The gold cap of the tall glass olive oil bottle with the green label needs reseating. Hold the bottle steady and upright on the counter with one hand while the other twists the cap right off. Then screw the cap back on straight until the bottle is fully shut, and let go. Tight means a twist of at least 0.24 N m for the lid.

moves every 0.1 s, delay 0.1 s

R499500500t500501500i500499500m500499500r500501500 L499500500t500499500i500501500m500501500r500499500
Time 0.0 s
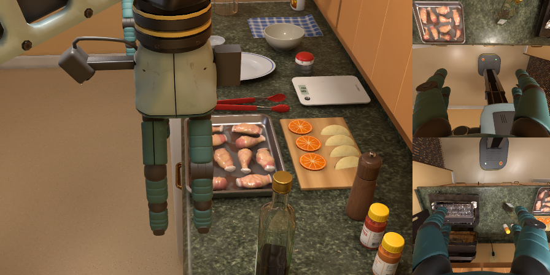C536 R492571339500600500496500600111t519434631i519566631m481566631r481434631e433534292 L476576426500600500504500400112t519566631i519434631m481434631r481566631e425537482

R500502501500497500500t500505500i500495500m500495500r500505500 L500501499t500488500i500512500m500512500r500488500
R502507502501493500500e509509496 L503502497
R506514504503486499500t500505500i500496500m500496500r500504500e514514493 L507505494500501500500t500489500i500511500m500511500r500489500
R510521506504480499500t500504500i500496500m500496500r500504500 L512507491500502500500t500489500i500511500m500511500r500489500
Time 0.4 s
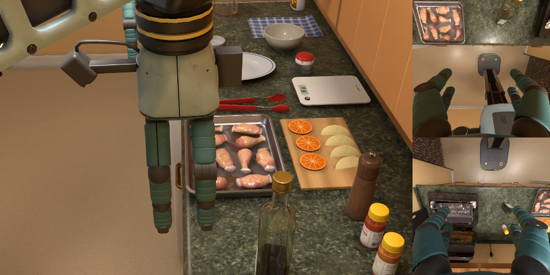C536 R493572339500600501492499600106t519439631i519561631m481561631r481439631e434535292 L476577426500600500504500400095t519555631i519444631m481444631r481556631e426537482

R514528508506473499500t500509502i500486503m500486503r500514503 L517510488500503500500t500489500i500511500m500511500r500489500
R517534510508468499500t500501500i500498500m500498500r500502500 L520512486500503500500t500489500i500511500m500511500r500489500
R518537511511465499500t500513501i500481502m500481502r500519502 L522514485500503499500t500489500i500511500m500511500r500489500
R519538512513465498500t500499499i500501499m500501499r500499499 L522515485500503499500t500489500i500511500m500511500r500489500
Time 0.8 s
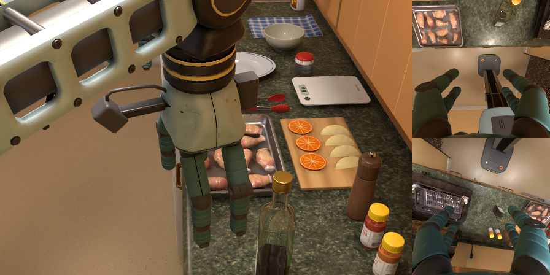C536 R498581342500600507462493592093t519445632i519554633m481554633r481446633e440541290 L482580422499600500501500400071t519543631i519455631m481455631r481545631e430537478

R519538512515466497500t500496499i500505498m500505498r500495498 L522515485500503499500t500490500i500511500m500511500r500489500
R519539513516467496500 L522515484500504499500t500495500i500505500m500505500r500495500
R518539513517469496500 L522515484500504499500t500497500i500505500m500505500r500495500
R519539514518471495500 L522515485500504499500t500496499i500506499m500506499r500494499
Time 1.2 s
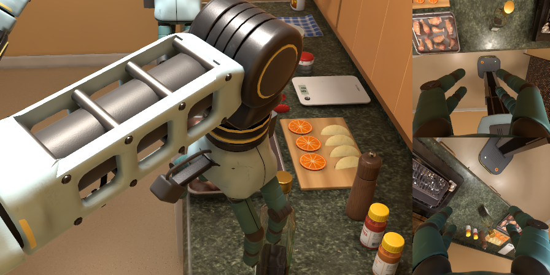C536 R504594346496597523430481569097t519442631i519556631m481556631r481444631e446550287 L490585417499600501497501400051t519533631i519465632m481465632r481535632e437538473

R519539514520474494500 L522515485499503499500t500487497i500520496m500520496r500480496e518505480
R519539514521476494500 L522515485499503499500t500494499i500509499m500509499r500491499
R518540514521478493500 L522516485499503499500t500503500i500498500m500498500r500502500
R518540515522480492500 L522516485500503499500
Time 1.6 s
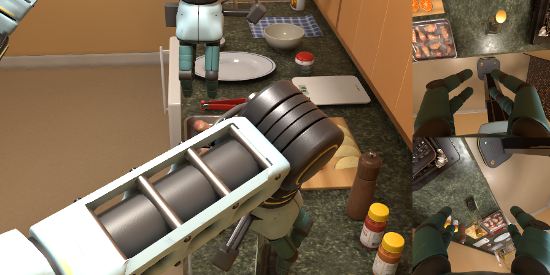C536 R511607351492591541412474540099t519442631i519557631m481557631r481443631e451560285 L498590412500600500493500400030t519524630i519478630m481478630r481522630e442540466

R518539516522483491500 L522517486500503500500t500506501
R518539517522486491500 L522517486500504500500
R517539518522490490500 L521517486
R517539519521492490500e509535505 L521517486500504499500
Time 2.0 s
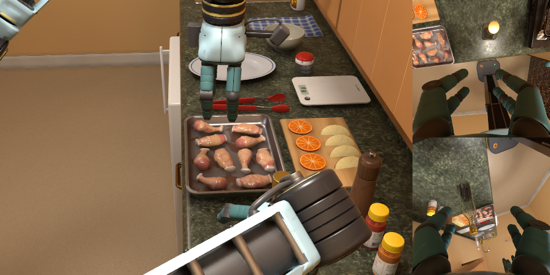C536 R517620356489579560404476515099t519442631i519558631m481557631r481443631e456572285 L506596406499600500489500401045t519531631i519470631m481470631r481530631e448543459

R516539520520495489500e508534506 L520518486500503499500
R515538521519497489500 L520519487500504499500
R514537523518500489500 L519520487
R513536525516502489500 L519521488499503499500
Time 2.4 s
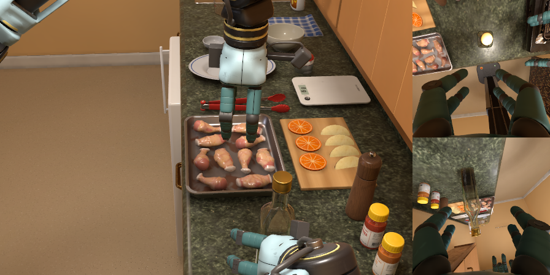C536 R523632363493565576401485503099t519442631i519558631m481558631r481442631e459583287 L513602402499600501486500401046t519531631i519470631m481470631r481530631e454548452

R512533526513505489500 L517521489499503499500
R509530526511506490500 L514521491500503499500
R506523524508506492500 L509519494500503499500
R502516520506505494500 L504515497
